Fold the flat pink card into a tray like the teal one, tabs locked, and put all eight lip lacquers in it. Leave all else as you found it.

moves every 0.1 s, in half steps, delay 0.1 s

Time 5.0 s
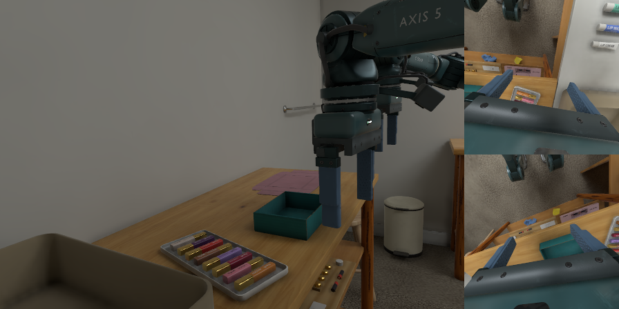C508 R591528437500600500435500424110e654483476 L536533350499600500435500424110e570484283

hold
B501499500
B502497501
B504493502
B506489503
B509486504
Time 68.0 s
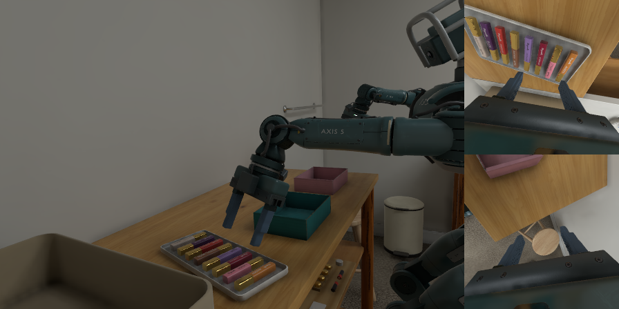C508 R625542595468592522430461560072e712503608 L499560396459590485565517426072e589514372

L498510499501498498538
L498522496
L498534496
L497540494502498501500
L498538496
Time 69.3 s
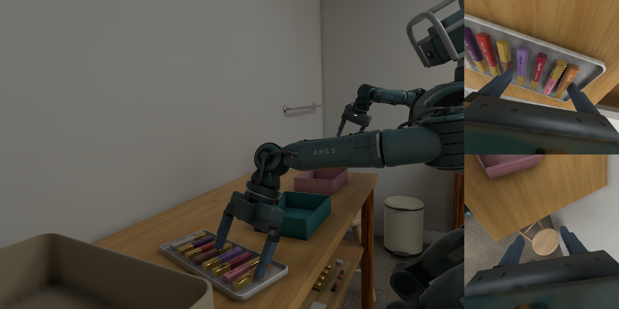C508 R625542595468592522430461560072e712503608 L497574397463591481567512426110e584515376

L500508500485500486500
L500506500491500492500
hold
L501500498
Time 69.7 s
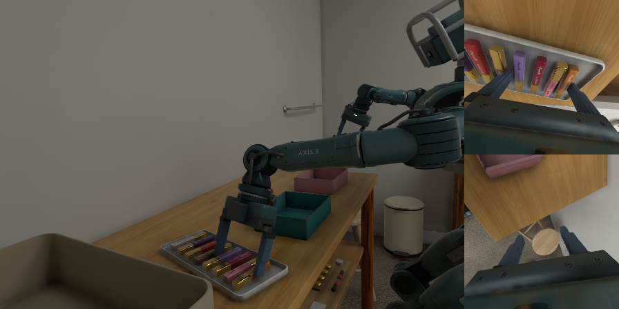C508 R625542595468592522430461560072e712503608 L497576397470591473567500426110e580516380

hold
hold
hold
L498500499500500500460
L498500499500500500460
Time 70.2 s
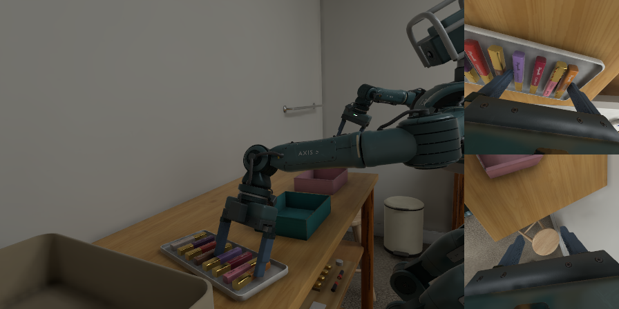C508 R625542595468592522430461560072e712503608 L496576396470591473567500426109e580516380

L498500499500500500460
L498500499500500500460
L500500500500500500468
hold
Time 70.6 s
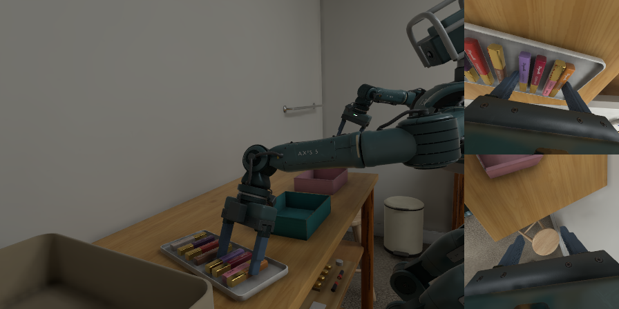C508 R625542595468592522430461560072e712503608 L496576396470591473567500426073e580516380

L503500502
L503500502
hold
L500498500
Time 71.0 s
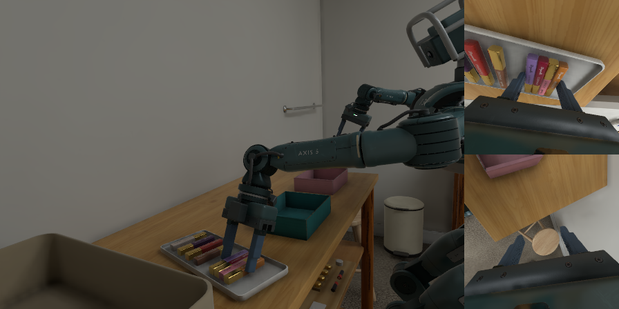C508 R625542595468592522430461560072e712503608 L497576397470591473567500426063e580516380

L498482499500500500505
L498460499
L500430500
L503408506500502500500
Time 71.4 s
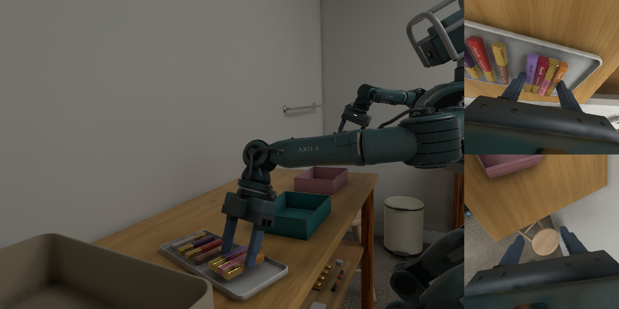C508 R625542595468592522430461560072e712503608 L497570396470592473567500426063e581514379

L517406531500508500500
L533422559500514500500
L549454587498520499500
L560484603498524499500e502492501
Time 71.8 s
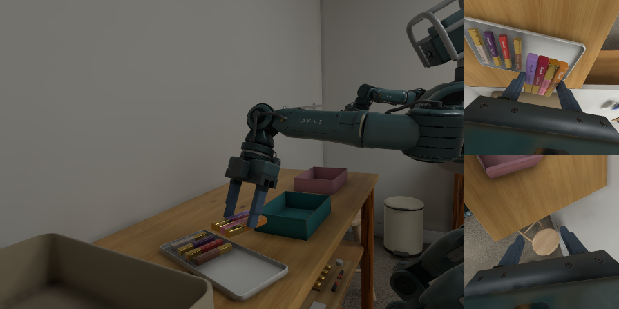C508 R625542595468592522430461560072e712503608 L503551408467591476559500419063e581512379

L565498610500526500500e498492503
L566502613503526499500e489496510
L566504613501526498500e482494519
R499500502 L566504613501526498500
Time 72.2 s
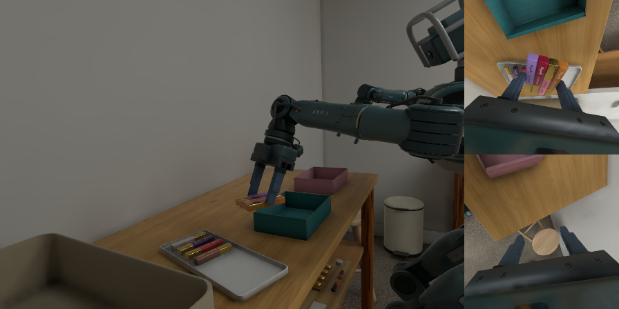C508 R625542595468592522430461560072e712503608 L517551433463591483542500409063e579511381

L566502613501526498500
L566502613501528498500
L566502613501528498500
L565502610500526500500e458488564
